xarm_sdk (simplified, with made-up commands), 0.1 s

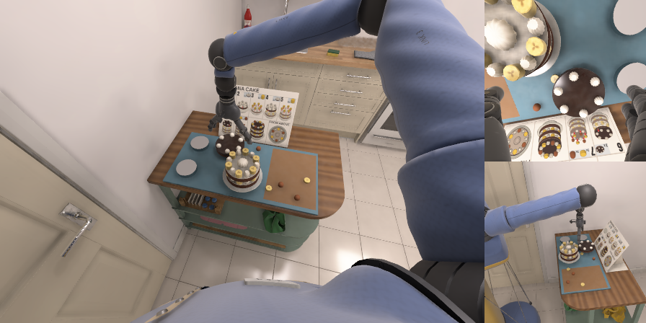R 792 -47 1019, 0 -1 -100, 60 80 0, 152, tips 0 -103 170, 15 101 172, -15 101 172. Base. Head -8 51. Camera 134 -15 1635, 62 -8 -78, -14 -99 0
arm.set_servo_cartesian([791.9, -46.8, 1019.4, -179.8, 0.3, 143.0])
arm.set_gripper_position(850)
arm.move_thumb(0.0, -103.5, 170.0)
arm.move_index(15.2, 101.3, 171.8)
arm.move_middle(-15.2, 100.9, 172.0)
base.move(0.0, 0.0, 0.0)
head.move(-7.9, 51.1)

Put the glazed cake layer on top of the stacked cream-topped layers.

arm.set_servo_cartesian([807.3, -46.8, 1013.0, -179.8, 0.3, 146.0])
arm.move_thumb(0.0, -103.2, 170.1)
arm.move_index(15.2, 101.9, 171.5)
arm.move_middle(-15.2, 101.3, 171.8)
